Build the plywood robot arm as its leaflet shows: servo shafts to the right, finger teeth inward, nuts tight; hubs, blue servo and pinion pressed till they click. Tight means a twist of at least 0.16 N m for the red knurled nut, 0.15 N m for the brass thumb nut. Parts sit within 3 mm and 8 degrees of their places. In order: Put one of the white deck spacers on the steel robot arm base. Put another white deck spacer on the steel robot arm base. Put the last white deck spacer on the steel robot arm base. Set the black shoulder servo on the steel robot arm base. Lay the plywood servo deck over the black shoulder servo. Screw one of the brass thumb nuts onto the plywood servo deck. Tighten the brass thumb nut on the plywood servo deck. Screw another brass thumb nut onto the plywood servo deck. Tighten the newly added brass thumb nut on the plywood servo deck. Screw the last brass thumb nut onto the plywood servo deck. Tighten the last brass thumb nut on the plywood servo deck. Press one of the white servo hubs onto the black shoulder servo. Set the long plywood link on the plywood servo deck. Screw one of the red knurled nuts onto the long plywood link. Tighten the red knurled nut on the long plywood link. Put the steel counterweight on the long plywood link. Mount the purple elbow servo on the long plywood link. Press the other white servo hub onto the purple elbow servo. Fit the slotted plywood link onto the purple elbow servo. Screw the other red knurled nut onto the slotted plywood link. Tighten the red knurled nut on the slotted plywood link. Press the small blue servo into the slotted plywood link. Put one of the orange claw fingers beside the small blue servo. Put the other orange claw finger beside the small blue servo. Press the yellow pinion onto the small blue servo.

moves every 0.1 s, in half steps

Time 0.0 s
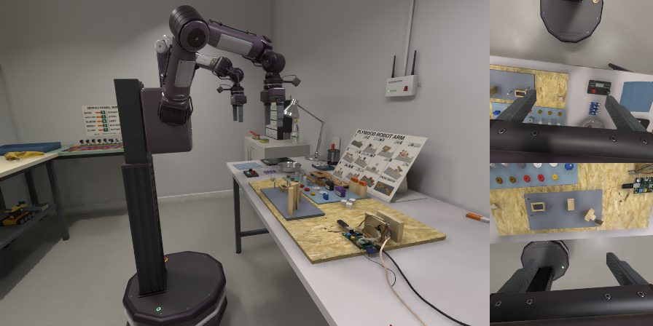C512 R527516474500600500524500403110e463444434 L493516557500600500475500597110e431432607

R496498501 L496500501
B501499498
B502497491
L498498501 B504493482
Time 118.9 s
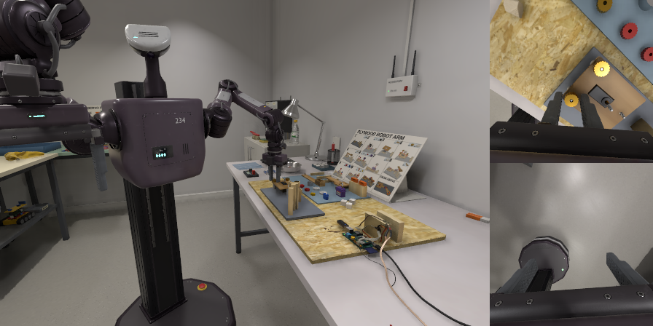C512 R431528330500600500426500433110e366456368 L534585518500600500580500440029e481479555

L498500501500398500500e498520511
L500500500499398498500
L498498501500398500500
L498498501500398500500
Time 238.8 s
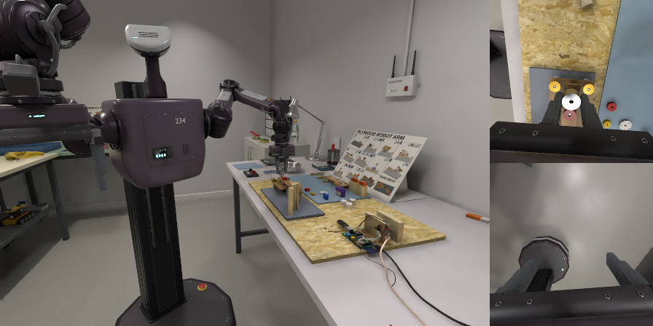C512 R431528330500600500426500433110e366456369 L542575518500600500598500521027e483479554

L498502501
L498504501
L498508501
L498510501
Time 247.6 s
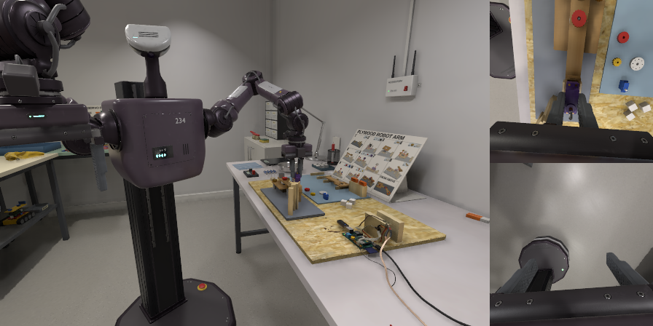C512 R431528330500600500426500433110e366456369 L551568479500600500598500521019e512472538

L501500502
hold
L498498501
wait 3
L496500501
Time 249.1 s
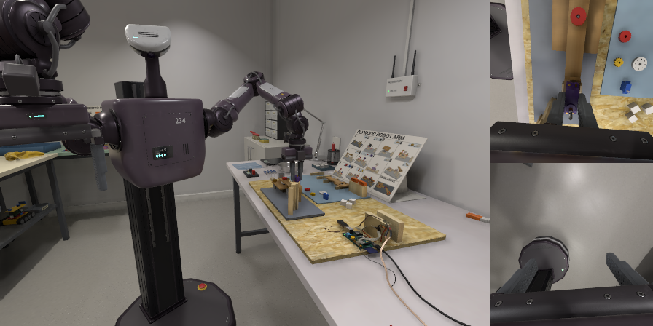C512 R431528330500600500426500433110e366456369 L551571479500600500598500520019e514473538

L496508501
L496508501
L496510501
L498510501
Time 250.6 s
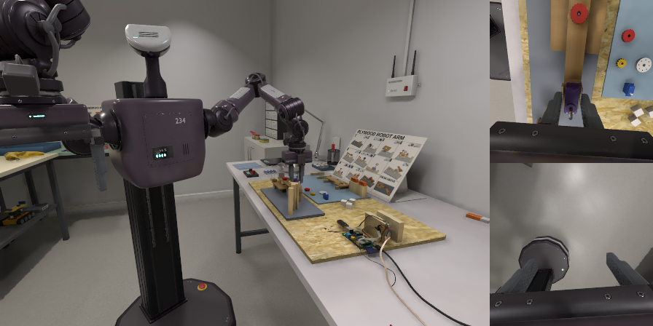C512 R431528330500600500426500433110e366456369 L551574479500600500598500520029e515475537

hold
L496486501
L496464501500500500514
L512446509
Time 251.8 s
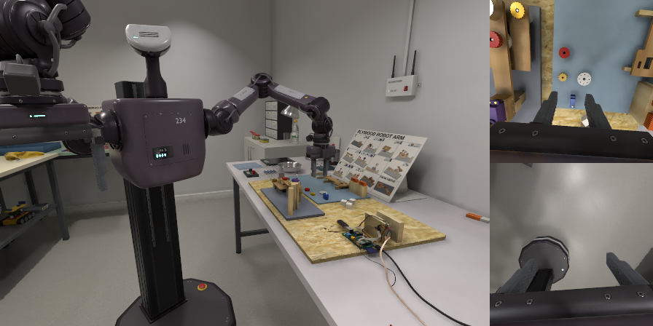C512 R431528330500600500426500433110e366456369 L581575497499600500598501521043e520475533

L544540527
L524524515
L506508506
hold
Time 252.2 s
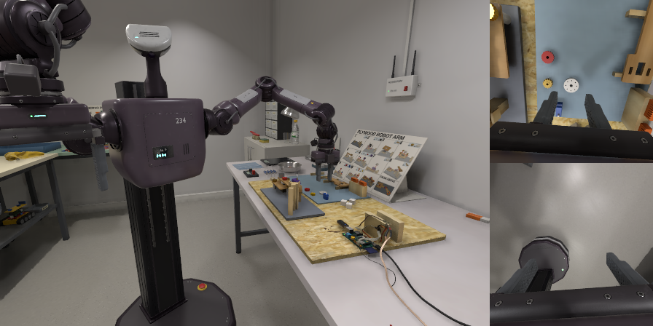C512 R431528330500600500426500433110e366456369 L586580500499600500598501521043e525479532

hold
hold
L498498501
L498502501
L498518501
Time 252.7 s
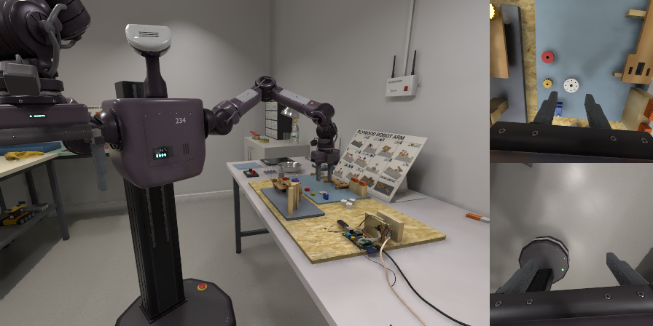C512 R431528330500600500426500433110e366456369 L586580500500600500598500521043e525479532

L497538499
L497552499
L498556501
L498546501
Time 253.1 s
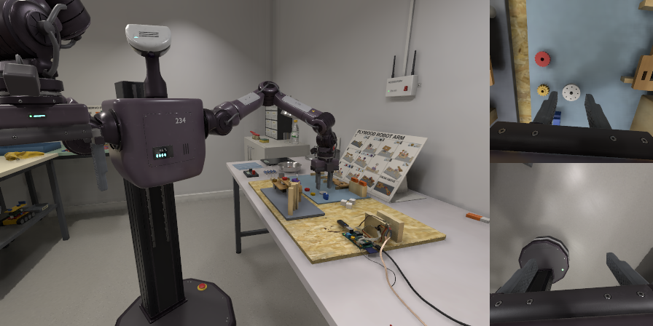C512 R431528330500600500426500433110e366456369 L586591500500600500598500521043e528485532

L498532501
hold
L496502499
hold
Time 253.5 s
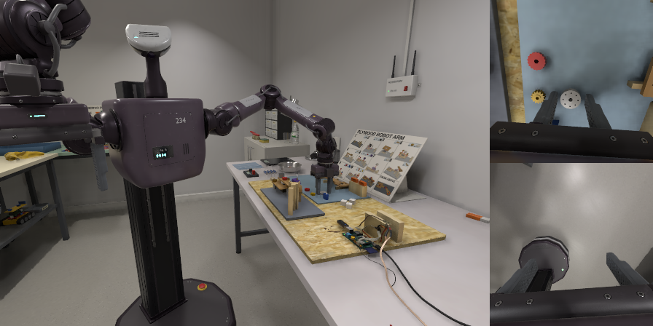C512 R431528330500600500426500433110e366456369 L586595500500600500598500521043e529488532

L496498501500500500460
L498496501500500500460
L498496501500500500460
hold
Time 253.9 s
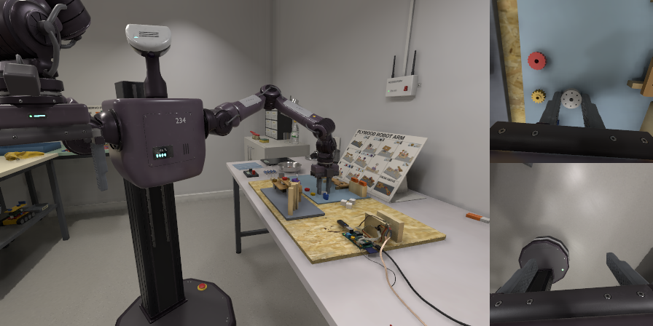C512 R431528330500600500426500433110e366456369 L586595500500600500598500521031e529488532

L496498501499500498468
hold
hold
hold
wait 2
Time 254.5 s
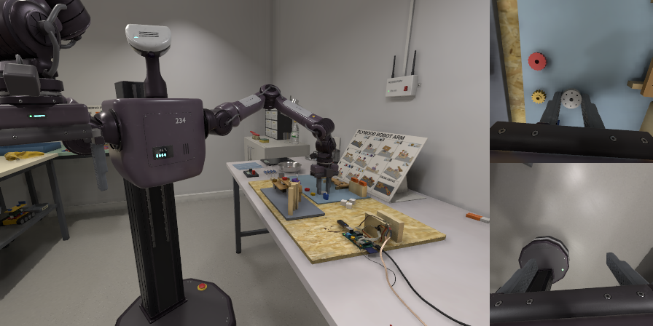C512 R431528330500600500426500433110e366456369 L586595500500600500598500521031e529488532

L495476498
L487452494
L470432481
L449420470
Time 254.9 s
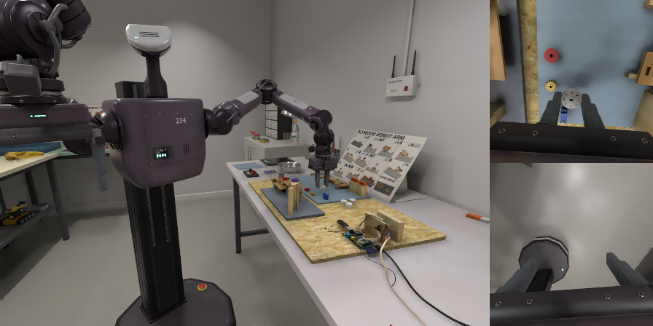C512 R431528330500600500426500433110e366456369 L582584497501600500598499521031e525482533

L437418461e463450503
L432422459501500502500
L429426456
L426430454
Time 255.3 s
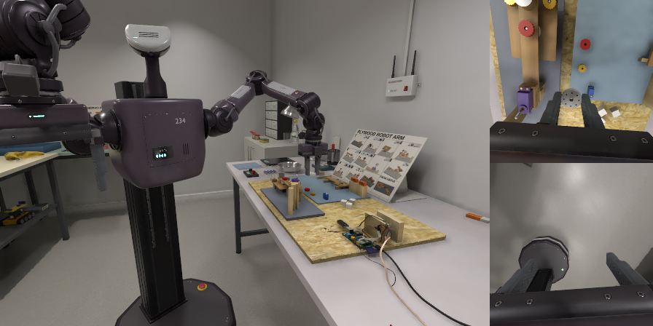C512 R431528330500600500426500433110e366456369 L568567487501600500598499521031e516472535

L421446452
L423466451
L437490461
L456508471
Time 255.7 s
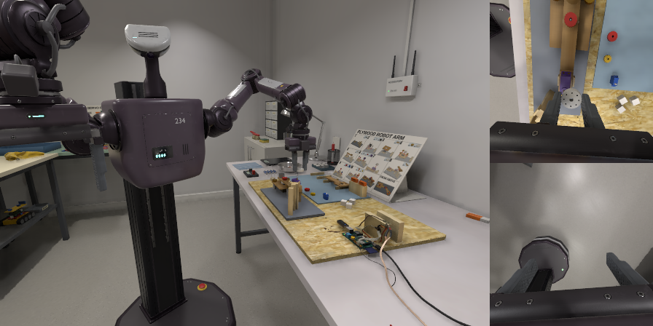C512 R431528330500600500426500433110e366456369 L553562478500600500598500521031e512470537

L476510485
hold
L498500501
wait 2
L498500501
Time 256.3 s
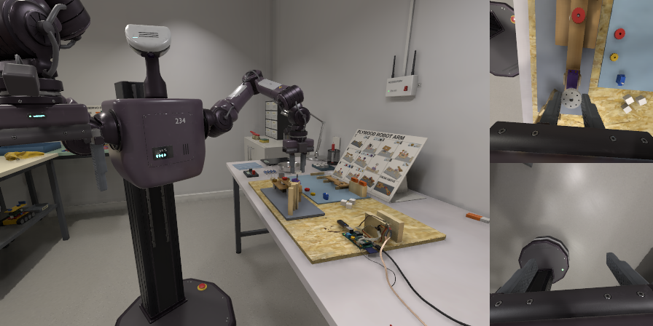C512 R431528330500600500426500433110e366456369 L551563477500600500598500521031e513471537

L498502501
L498504501
hold
L498502501
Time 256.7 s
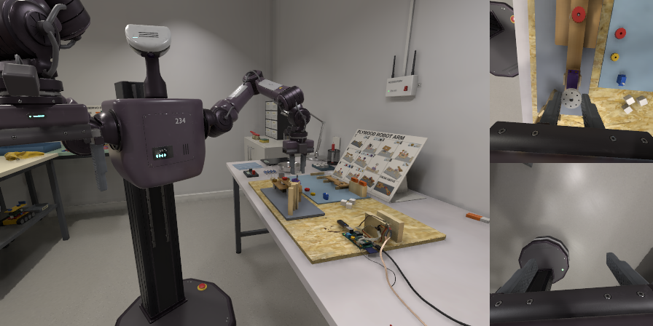C512 R431528330500600500426500433110e366456369 L551564477500600500598500521031e513472537

L498504501
L499506503
L499508503
L498510501
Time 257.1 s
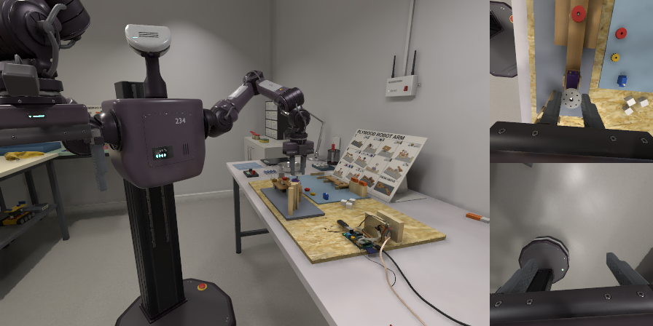C512 R431528330500600500426500433110e366456369 L552566477500600500598500521031e514472537

L498510501
L498506501
L498504501
L496504501
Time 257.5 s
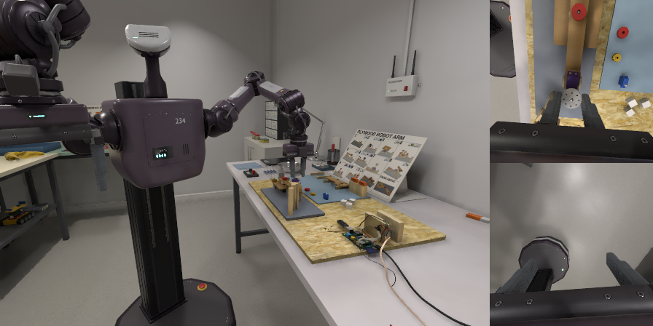C512 R431528330500600500426500433110e366456369 L552567477500600500598500521031e514473537

L496504501
L498506501
L498508501e506498494
L498508501
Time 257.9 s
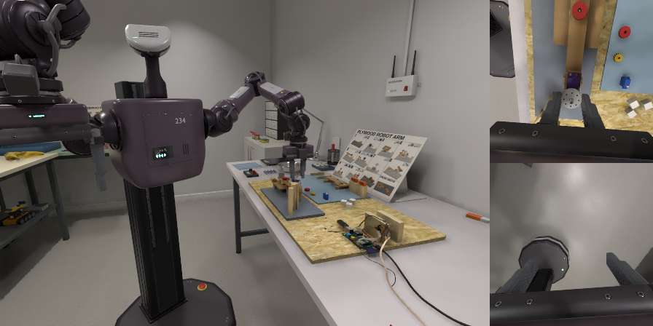C512 R431528330500600500426500433110e366456369 L551569476500600500598500521031e515473536

L499510503
L498508501
L498498501
hold
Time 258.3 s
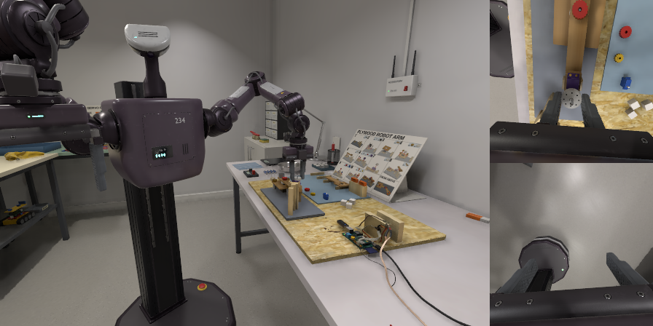C512 R431528330500600500426500433110e366456369 L551570477500600500598500521031e515473536

hold
hold
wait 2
L499504503
L499506503
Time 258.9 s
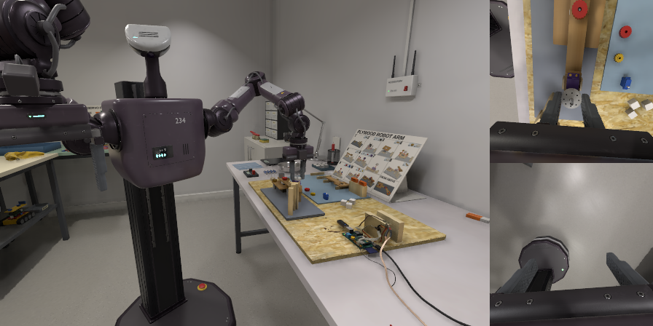C512 R431528330500600500426500433110e366456369 L551570477500600500598500521031e515473536

L499510503
L499512503
L499514503
L499512503
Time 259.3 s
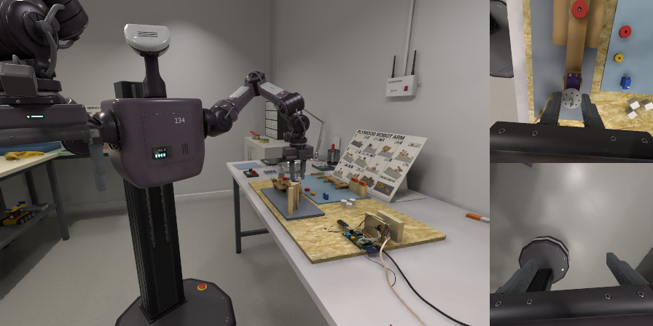C512 R431528330500600500426500433110e366456368 L551570477500600500598500521031e516474536

L499506503
L497500503
hold
L498500501
